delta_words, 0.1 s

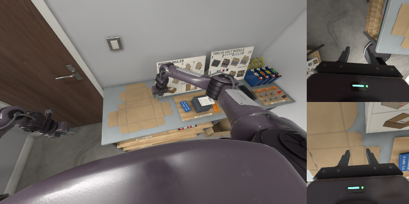R 39 673 475, -8 99 10, 97 6 22, 50. L -514 633 170, 2 100 5, 98 -3 21, 50. Base. Head -12 58. Camera 778, 0 85 53, 100 0 0

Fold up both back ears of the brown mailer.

R left 2 down 13 away 8 tipnear 1 L right 41 down 10 away 44 tipaway 1 B500500500
